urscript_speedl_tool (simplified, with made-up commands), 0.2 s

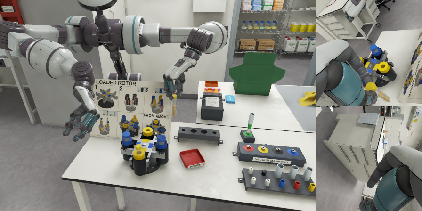R -312 453 611, -48 52 -70, 83 1 -56, 16, tips 22 33 153, 23 84 155, 9 54 93. L 61 434 849, 1 100 0, 80 0 60, 6, tips 21 -40 153, 24 -76 155, 9 -56 78. Base. Camera 698, -1 50 87, 100 3 0

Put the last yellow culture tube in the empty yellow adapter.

right: speedl(in_tool([0.000, 0.000, 0.000, 0.00, 0.00, 0.00]), a=5)
right: rq_move(222)
right: set_thumb([0.000, 0.000, 0.000])
right: set_index([0.000, 0.000, 0.000])
right: set_middle([0.000, 0.000, 0.000])
left: speedl(in_tool([0.038, -0.237, -0.003, -0.03, 0.00, 0.19]), a=5)
left: rq_move(255)
left: set_thumb([0.000, 0.000, 0.000])
left: set_index([0.000, 0.000, 0.000])
left: set_middle([0.000, 0.000, 0.000])
set_base([0.000, 0.000, 0.00])
